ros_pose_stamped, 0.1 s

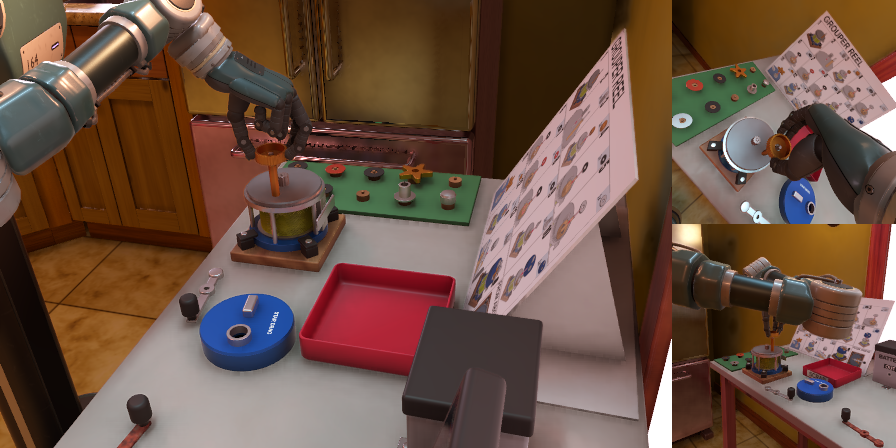R 464 -128 168, 0 0 -100, 99 14 0, 36, tips 15 20 124, 24 71 125, 6 70 126, -10 42 56, -22 42 51. Base. Camera 640 -951 554, -10 85 -52, 99 8 -6
pose: {position: {x: 0.4636, y: -0.1277, z: 0.1682}, orientation: {x: 0.657, y: 0.754, z: 0.001, w: 0.001}}
gripper: {position: 0.0361}
thumb: {thumb_x: 0.0148, thumb_y: 0.0196, thumb_z: 0.1243}
index: {index_x: 0.0238, index_y: 0.0710, index_z: 0.1254}
middle: {middle_x: 0.0060, middle_y: 0.0703, middle_z: 0.1256}
ring: {ring_x: -0.0098, ring_y: 0.0421, ring_z: 0.0561}
little: {little_x: -0.0221, little_y: 0.0420, little_z: 0.0507}
base: {forward: 0.0000, left: 0.0000, turn_left: 0.000}

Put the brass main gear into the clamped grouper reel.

pose: {position: {x: 0.4630, y: -0.1278, z: 0.1627}, orientation: {x: 0.657, y: 0.754, z: 0.001, w: 0.001}}
gripper: {position: 0.0213}
thumb: {thumb_x: 0.0161, thumb_y: 0.0405, thumb_z: 0.1193}
index: {index_x: 0.0226, index_y: 0.0608, index_z: 0.1233}
middle: {middle_x: 0.0058, middle_y: 0.0600, middle_z: 0.1224}
ring: {ring_x: -0.0099, ring_y: 0.0415, ring_z: 0.0565}
little: {little_x: -0.0215, little_y: 0.0411, little_z: 0.0511}
base: {forward: -0.0001, left: 0.0000, turn_left: 0.000}
